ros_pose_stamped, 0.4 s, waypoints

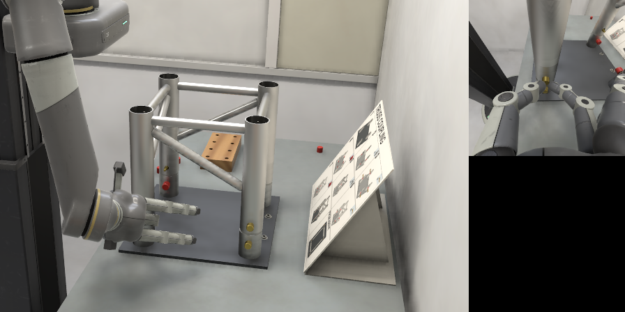R 278 -220 100, 4 86 -50, 100 -5 0, 4, tips 0 -14 175, 30 124 158, 0 13 178, -30 124 157. Base. Camera 629 -1359 775, -12 91 -41, 99 15 4
pose: {position: {x: 0.2784, y: -0.2202, z: 0.0998}, orientation: {x: -0.630, y: -0.596, z: -0.360, w: 0.344}}
gripper: {position: 0.0041}
thumb: {thumb_x: 0.0000, thumb_y: -0.0143, thumb_z: 0.1754}
index: {index_x: 0.0303, index_y: 0.1239, index_z: 0.1578}
middle: {middle_x: 0.0000, middle_y: 0.0130, middle_z: 0.1780}
ring: {ring_x: -0.0303, ring_y: 0.1242, ring_z: 0.1575}
base: {forward: 0.0000, left: 0.0000, turn_left: 0.000}

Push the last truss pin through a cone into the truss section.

pose: {position: {x: 0.2822, y: -0.2352, z: 0.1026}, orientation: {x: -0.630, y: -0.596, z: -0.360, w: 0.344}}
gripper: {position: 0.0062}
thumb: {thumb_x: 0.0000, thumb_y: -0.0159, thumb_z: 0.1760}
index: {index_x: 0.0303, index_y: 0.1243, index_z: 0.1578}
middle: {middle_x: 0.0000, middle_y: 0.0136, middle_z: 0.1783}
ring: {ring_x: -0.0303, ring_y: 0.1243, ring_z: 0.1574}
